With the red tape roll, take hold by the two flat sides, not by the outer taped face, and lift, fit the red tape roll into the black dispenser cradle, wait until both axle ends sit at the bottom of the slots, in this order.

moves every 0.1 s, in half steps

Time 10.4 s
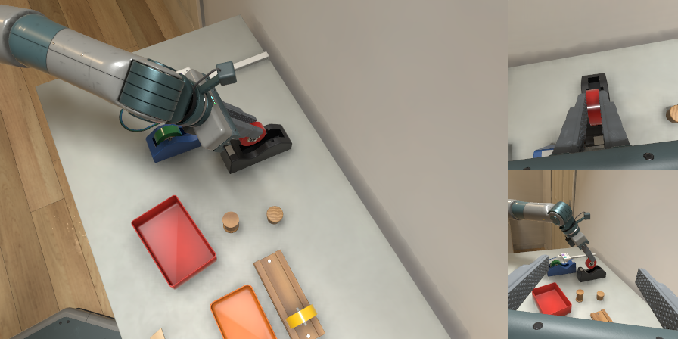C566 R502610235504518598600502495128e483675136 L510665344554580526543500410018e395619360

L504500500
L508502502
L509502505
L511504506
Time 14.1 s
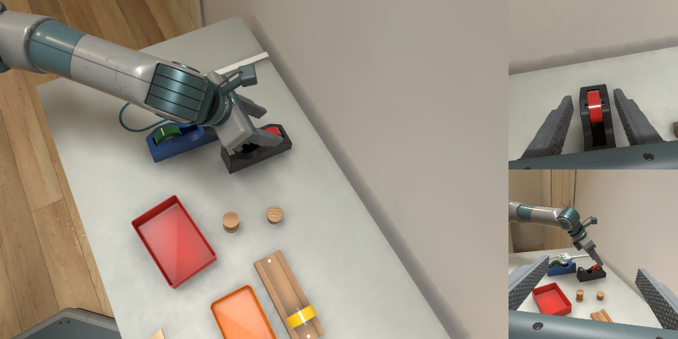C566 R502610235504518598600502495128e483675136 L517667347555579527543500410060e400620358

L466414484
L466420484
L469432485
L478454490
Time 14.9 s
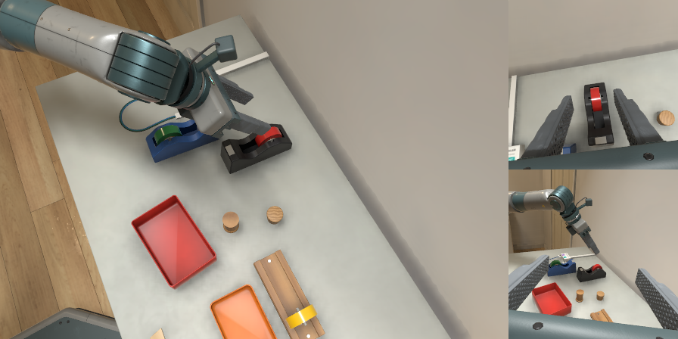C566 R502610235504518598600502495128e483675136 L510652344555580527543501410060e397613361

hold
hold
hold
hold
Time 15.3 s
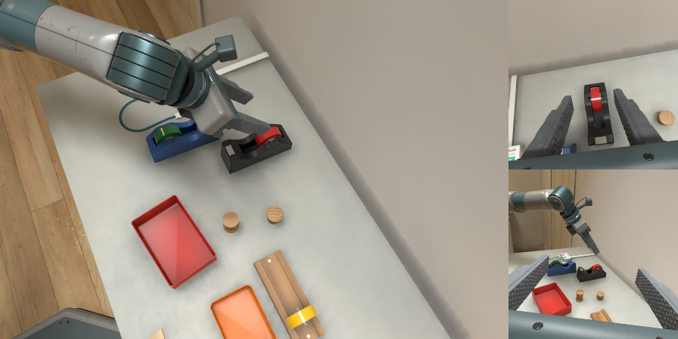C566 R502610235504518598600502495128e483675136 L510651344554580527543501410060e397613361

hold
hold
hold
hold
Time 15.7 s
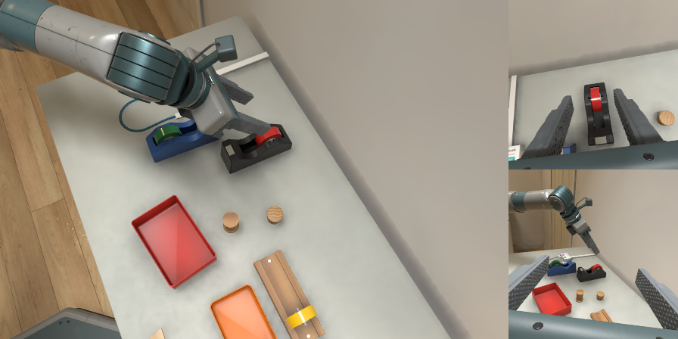C566 R502610235504518598600502495128e483675136 L510652344554580527543501410060e397613361

hold
hold
hold
hold
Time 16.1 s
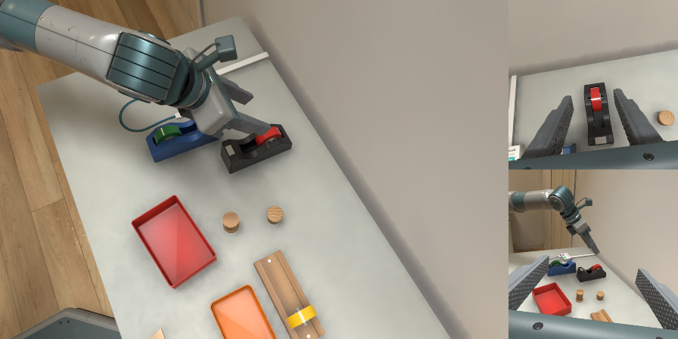C566 R502610235504518598600502495128e483675136 L510652344554580527543501410060e397613361

done
